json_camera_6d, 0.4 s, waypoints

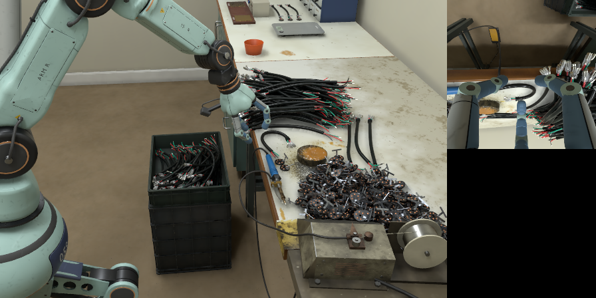R 79 -52 1250, 41 71 58, 35 -70 62, 53, tips 0 -35 147, 30 17 146, -30 17 146. Camera 1411, -1 -85 -53
{"arm": {"position": [0.079, -0.052, 1.250], "rotation": [-0.845, 0.052, 0.533, 0.348, -0.704, 0.619], "gripper": 0.053, "thumb": [0.000, -0.035, 0.147], "index": [0.030, 0.017, 0.146], "middle": [-0.030, 0.017, 0.146]}}

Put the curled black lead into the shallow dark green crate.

{"arm": {"position": [0.094, -0.018, 1.272], "rotation": [-0.845, 0.051, 0.532, 0.348, -0.703, 0.620], "gripper": 0.053, "thumb": [0.000, -0.035, 0.147], "index": [0.030, 0.017, 0.146], "middle": [-0.030, 0.017, 0.146]}}
